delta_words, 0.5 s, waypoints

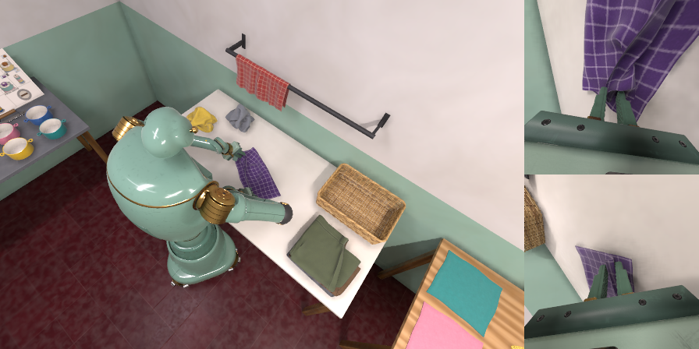R 30 1262 600, 61 74 28, -67 67 -31, 15. L -48 1260 884, 58 77 28, -69 64 -32, 18. Base. Camera 1288, 5 86 51, 100 -6 0

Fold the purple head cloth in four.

R left 14 up 13 near 6 tipnear 2 tipleft 4 open 15 L left 15 up 13 near 2 tipnear 2 tipleft 3 open 21 B500500500
